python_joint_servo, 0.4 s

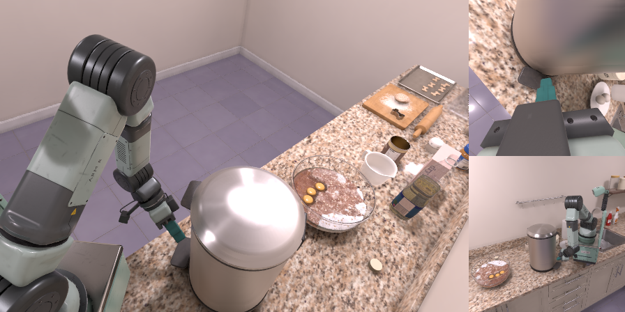R joints -65 45 11 134 -77 48 120, 209 220 122, 55 -32 -77, 33 -76 55, 0. Camera 281 -155 880, 7 68 -73, 99 4 13
arm.servo_j([-1.140, 0.783, 0.192, 2.331, -1.344, 0.832, 2.086])
arm.gripper.move(0.000)

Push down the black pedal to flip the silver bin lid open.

arm.servo_j([-1.143, 0.805, 0.182, 2.327, -1.363, 0.830, 2.102])
